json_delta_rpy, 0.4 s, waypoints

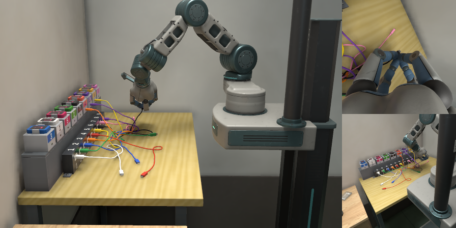R 450 -244 98, 5 -68 -73, -97 -20 12, 8, tips 0 -16 158, 8 0 157, 0 11 158, -9 0 157. Base. Camera 267 1257 479, 5 -96 -27, -100 -5 0

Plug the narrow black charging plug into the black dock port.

{"arm": {"position": {"x": 25.1, "y": 29.4, "z": 32.9}, "rotation": {"roll": -0.2, "pitch": -1.5, "yaw": 17.1}, "grip": 0.00, "thumb": {"thumb_x": 0.0, "thumb_y": 14.0, "thumb_z": -7.0}, "index": {"index_x": -16.0, "index_y": 0.0, "index_z": -11.0}, "middle": {"middle_x": 0.0, "middle_y": -19.0, "middle_z": -12.0}, "ring": {"ring_x": 17.0, "ring_y": 0.0, "ring_z": -11.0}}, "base": {"forward": 0.3, "left": 0.0, "turn_left": 0.0}}
